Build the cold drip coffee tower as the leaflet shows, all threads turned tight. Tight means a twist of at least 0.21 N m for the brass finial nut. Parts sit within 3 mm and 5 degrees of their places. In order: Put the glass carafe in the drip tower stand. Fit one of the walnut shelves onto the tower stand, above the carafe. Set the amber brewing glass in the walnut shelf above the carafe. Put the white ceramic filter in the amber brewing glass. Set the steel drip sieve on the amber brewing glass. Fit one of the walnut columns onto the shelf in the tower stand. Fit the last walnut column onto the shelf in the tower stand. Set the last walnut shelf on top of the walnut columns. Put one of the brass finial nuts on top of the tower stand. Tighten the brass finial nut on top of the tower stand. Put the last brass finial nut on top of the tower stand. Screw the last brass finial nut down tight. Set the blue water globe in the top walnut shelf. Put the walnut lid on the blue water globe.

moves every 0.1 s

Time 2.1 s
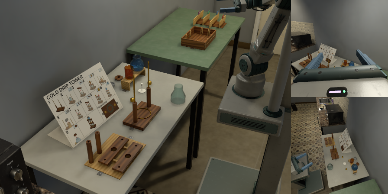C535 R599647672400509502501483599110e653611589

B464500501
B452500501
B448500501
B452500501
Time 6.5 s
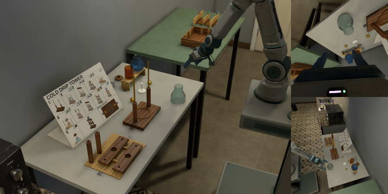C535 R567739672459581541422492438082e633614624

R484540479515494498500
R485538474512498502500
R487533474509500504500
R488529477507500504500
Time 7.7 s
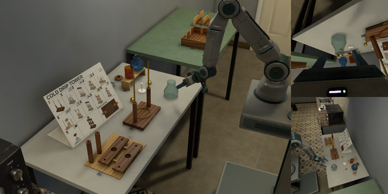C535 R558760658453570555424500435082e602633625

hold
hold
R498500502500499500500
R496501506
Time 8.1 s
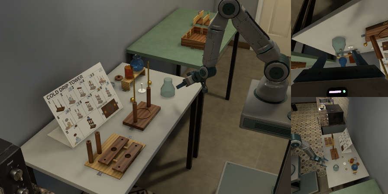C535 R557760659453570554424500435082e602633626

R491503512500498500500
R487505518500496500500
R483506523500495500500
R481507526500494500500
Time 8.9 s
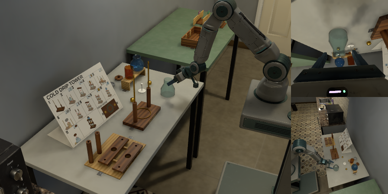C535 R543766677447570548433500426082e599640638

R486513514
R489512511
R493509506
R497505503
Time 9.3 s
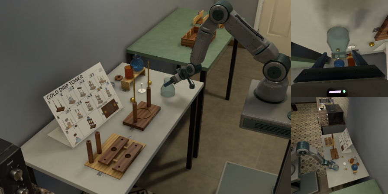C535 R539771681447570548434500425082e596646642

R499501501
hold
hold
R500500499500500500463
hold
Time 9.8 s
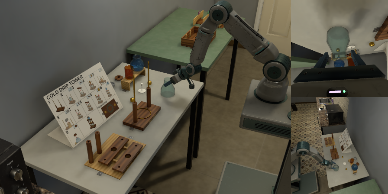C535 R539771681446570548434500425058e596646642

R500500500
hold
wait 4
R500498500
R500495500
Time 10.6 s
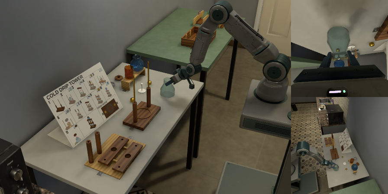C535 R539771681447570548433500425050e596646642

R499487498500499500500
R499480494500498500500
R497474486500494500500
R494470478500491499500
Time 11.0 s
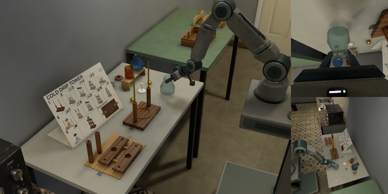C535 R538764678445570545437500423050e600640639

R491468468500487499500
R489469459500483499500
R488471453499480499500
R488472450499481499500
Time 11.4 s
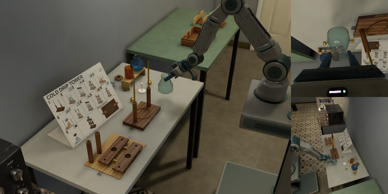C535 R534751662437571531456501410050e608630633

R490475448499484499500
R492478446499487499500
R494482446499491499500
R495485448
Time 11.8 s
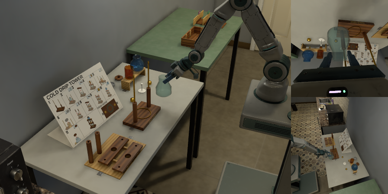C535 R530742640434573518474500403050e614623624

R492491453500499500500e498495468
R488498460
R479508474500501500500
R471517486499503499500
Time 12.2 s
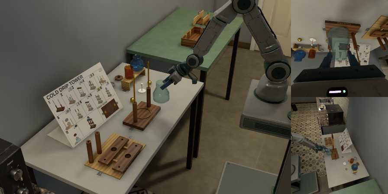C535 R525741624434573518474500403050e610623612

R464526496499503499500
R461530504500503500500
R461531508500504500500
R463529508500504500500
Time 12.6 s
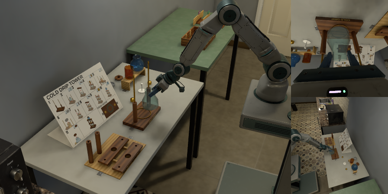C535 R509753624436574520469500405050e595636608

R471524506
R479518505500501500500
R488512504500501500500
R494507502
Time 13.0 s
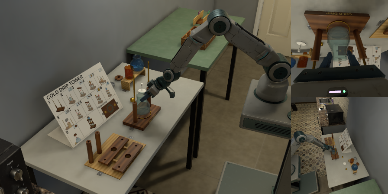C535 R499762626437575522467500406050e587645606

R498504501
R500502501
hold
R500501499
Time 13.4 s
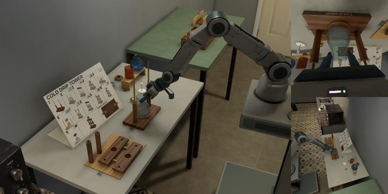C535 R499763627437574522467500406050e586647607

R500501500
hold
hold
hold
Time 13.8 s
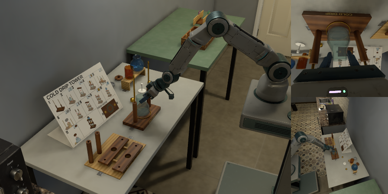C535 R499763627437574522467500406050e586647607

R502500499500500501500
R503500499500501502500
R504501499500501503500
R503503500
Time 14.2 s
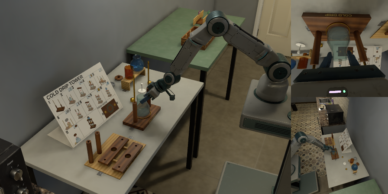C535 R500764626435573523466499406050e586647608

R501504500
R500503500
R500501500
R500501500
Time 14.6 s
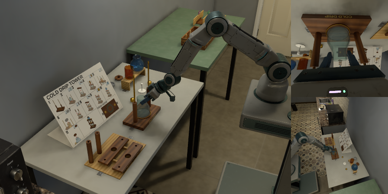C535 R500765626435573523466499406050e585648609

R500502500
R500500500
hold
hold
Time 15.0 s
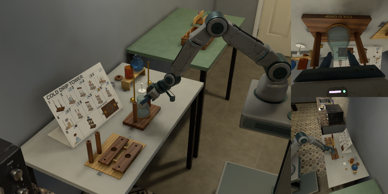C535 R500765626435572523466499406050e585648609

hold
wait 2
R500500500500500500517
hold
hold
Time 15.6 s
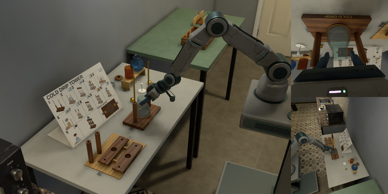C535 R500765626435572523466499406067e585648609

hold
hold
R501498500
R503496499
R508491498
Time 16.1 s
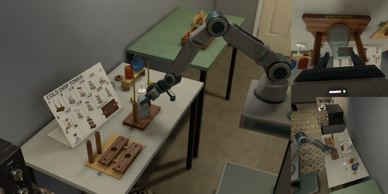C535 R501764626435572523466499406067e586647609

R512487496500499499500
R516484491500498499500
R517485486500496498500
R514492477500491496500
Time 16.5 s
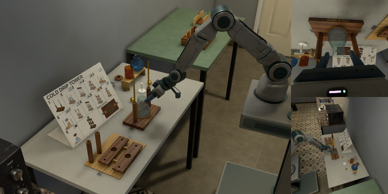C535 R507758621436574520470500405067e591640607

R510502470500485494500
R504513461499480491500
R499518456499475490500
R494514455500472491500
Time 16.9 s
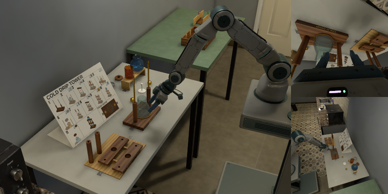C535 R508763604442582500501501400067e591641609

R491507458500470494500
R488497461499469497500
R486493465497468500500
R486496467495468504500
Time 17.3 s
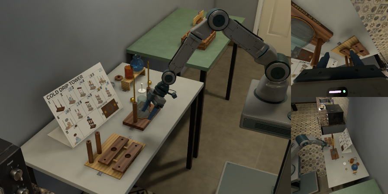C535 R503763588451583474545499411067e588647620

R486504467493469508500
R487515465490470510500
R489524464489472511500
R491527467489476510500
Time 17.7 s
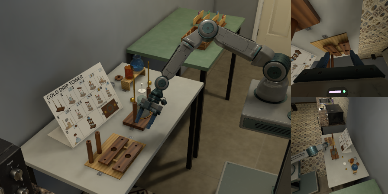C535 R498770574457572445578498437067e582670642

R492525471490480509500
R494520478492485507500
R496515484495490505500
R497509490
